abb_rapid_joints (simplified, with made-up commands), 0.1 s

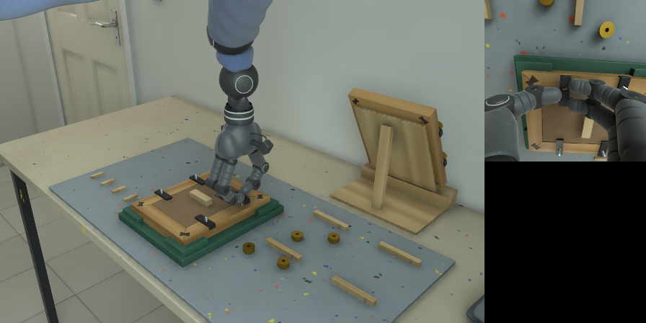R joints 106 35 -127 101 -60 8 -26, 775 -235 74, 0 1 -100, -100 0 0, 9, tips 0 -17 159, 15 14 160, -15 14 160. Torso joints 720. Base. Camera 154 -921 614, 61 66 -44, 73 -68 -1
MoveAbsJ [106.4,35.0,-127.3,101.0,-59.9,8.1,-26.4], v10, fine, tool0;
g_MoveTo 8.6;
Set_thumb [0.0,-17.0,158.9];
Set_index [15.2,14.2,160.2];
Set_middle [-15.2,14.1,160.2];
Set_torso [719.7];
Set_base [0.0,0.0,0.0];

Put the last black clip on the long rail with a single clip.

MoveAbsJ [106.1,35.0,-127.3,100.9,-59.7,7.9,-26.5], v20, fine, tool0;
g_MoveTo 0.0;
Set_thumb [0.0,-11.8,155.8];
Set_index [15.2,10.3,158.6];
Set_middle [-15.2,10.0,158.3];
